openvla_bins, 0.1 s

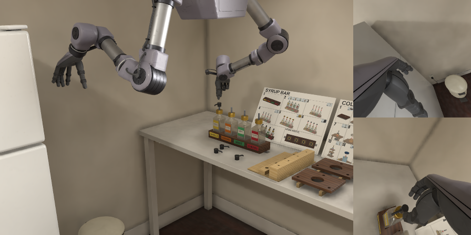R 236 -122 1950, -1 95 30, 13 -30 95, 42, tips 15 18 125, 23 75 126, 5 75 125, -11 40 66, -27 38 60. L -400 -130 1368, 4 96 29, 82 14 -56, 96, tips 15 12 123, 26 -105 124, 5 -106 125, -16 -106 122, -40 -102 103. Base. Camera 703, -4 -96 -29

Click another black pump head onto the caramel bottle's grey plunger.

127 129 125 127 121 128 113 128 128 128 128 129 128 128 129 128 128 128 128 128 128 128 128 128 128 128 128 128 255 128 128 128 128 128 128 128 128 128 128 128 128 128 128 128 128 128 128
